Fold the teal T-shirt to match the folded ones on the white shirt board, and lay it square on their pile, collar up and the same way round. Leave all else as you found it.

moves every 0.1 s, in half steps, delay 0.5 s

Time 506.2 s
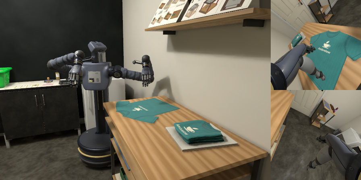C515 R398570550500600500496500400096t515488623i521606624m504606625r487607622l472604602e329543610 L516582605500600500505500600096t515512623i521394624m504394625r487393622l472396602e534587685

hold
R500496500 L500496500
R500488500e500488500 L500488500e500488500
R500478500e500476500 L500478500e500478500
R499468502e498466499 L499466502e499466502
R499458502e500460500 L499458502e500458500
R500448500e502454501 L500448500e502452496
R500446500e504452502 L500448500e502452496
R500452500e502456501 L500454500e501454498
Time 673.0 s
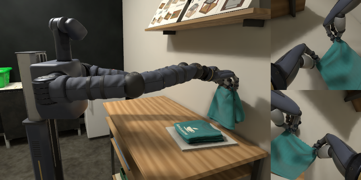C515 R613554455560580508578440514000t514545624i522557627m503560625r488549622l473552609e496539408 L616554486567571477440569540000t513455623i522450626m507445627r487453622l473451609e496556528

hold
hold
hold
hold
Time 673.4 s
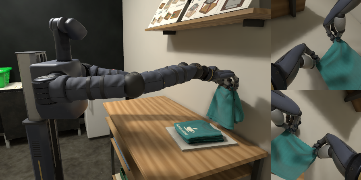C515 R613554455560580508578440515000t514545624i522557627m503560625r488549622l473552609e496539408 L616554486567571477440569540000t513455623i522450626m507445627r487453622l473451609e496556528

hold
hold
hold
hold
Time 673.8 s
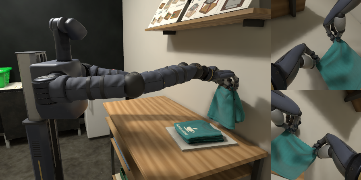C515 R613554455560580508578440514000t514545624i522557627m503560625r488549622l473552609e496539408 L616554486567571477440569540000t513455623i522450626m507445627r487453622l473451609e496556528

hold
hold
hold
hold
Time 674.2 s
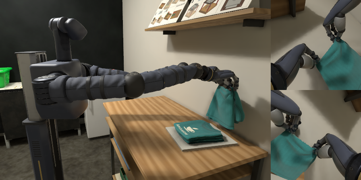C515 R613554455560580508578440514000t514545624i522557627m503560625r488549622l473552609e496539408 L616554486567571477440569540000t513455623i522450626m507445627r487453622l473451609e496556528

hold
hold
hold
hold
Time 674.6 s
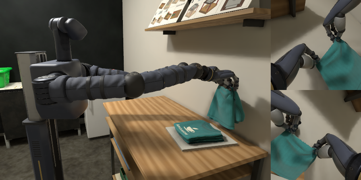C515 R613554455560580508578440514000t514545624i522557627m503560625r488549622l473552609e496539408 L616554486567571477440569540000t513455623i522450626m507445627r487453622l473451609e496556528

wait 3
R500506500 L500508500
R499516502 L499516502
R497522501 L499524502
R497524501 L498524504
R497524501 L497524501
R495522502 L496520500501500503500
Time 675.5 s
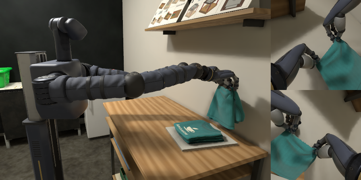C515 R613554455560580508578440514000t514545624i522557627m503560625r488549622l473552609e496539408 L616554486567571477440569540000t513455623i522450626m507445627r487453622l473451609e496556528

R494520499500498500500 L493520501
R493516497499496502500 L491516500500498504500
R488514497501496503500 L486514498500498504500
R484512497501494503500 L480510496501498507500
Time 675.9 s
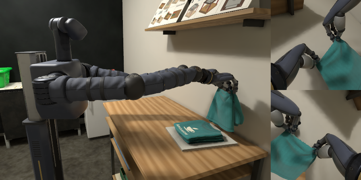C515 R613559455560580508578440515000t514545624i522557627m503560625r488549622l473552609e496541407 L616559486567571477440569540000t513455623i522450626m507445627r487453622l473451609e495560528

R478512495500494504500 L476510496501498507500
R475510493500494504500 L472508494501496507500
R475510493498494504500 L469510495501496507500
R475508493498494504500 L469508495501498507500
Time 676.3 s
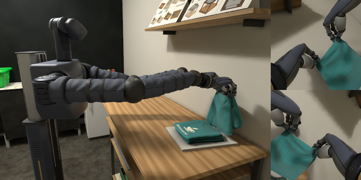C515 R612563455559580509579440516000t514545624i522557627m503560625r488549622l473552609e495543404 L614563486565573478438567540000t513455623i522450626m507446627r487453622l473451609e495564530

R476510496500494504500 L471510496501498507500
R478512495500492504500 L472510494501496507500
R480512496498492504500 L474510495501496507500
R481510494498492504500 L474512495501496507500
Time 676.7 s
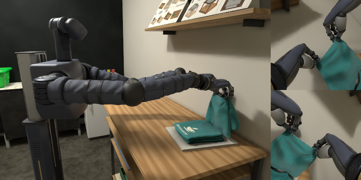C515 R607566454557582511579442519000t514545624i522557627m503560625r488549622l473552609e494544397 L609566485562576480434564539000t513455623i522450626m507446627r487453622l473451609e493569533

R480512496500492504500 L476512496501496507500
R482510497500492504500e494510480 L477512497502498505500t507465479e493512510
R484510497499492502500e495508482 L477510497502498505500e493510510
R486510498499492502500e494502484 L477512497501496507500e493512506
